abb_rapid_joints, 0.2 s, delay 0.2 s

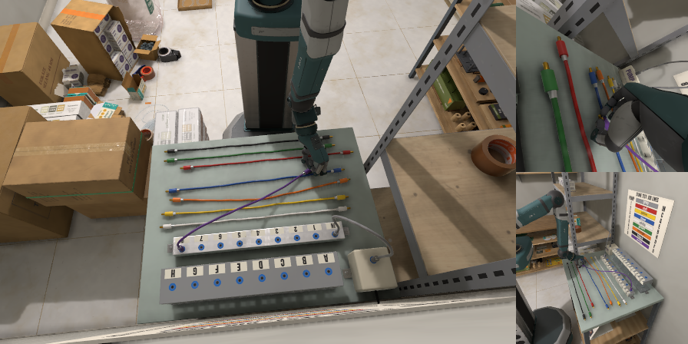R joints -17 61 129 -55 -24, 475 130 -2, 25 -18 -95, 80 59 10, 2, tips 18 35 106, 18 60 108, 6 43 75. Torso joints 707. Base. Camera 884 -10 827, -44 -3 -90, -1 100 -3
MoveAbsJ [-17.3,60.6,128.7,-55.2,-23.8], vmax, fine, tool0;
g_MoveTo 2.1;
Set_thumb [17.5,34.8,105.9];
Set_index [18.0,60.4,108.0];
Set_middle [6.2,43.4,74.5];
Set_torso [707.4];
Set_base [0.0,0.0,0.0];

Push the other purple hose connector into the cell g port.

MoveAbsJ [-17.2,60.8,128.7,-55.1,-23.9], vmax, fine, tool0;
g_MoveTo 0.0;
Set_thumb [17.6,36.3,105.5];
Set_index [18.3,56.4,107.1];
Set_middle [6.1,44.0,73.8];
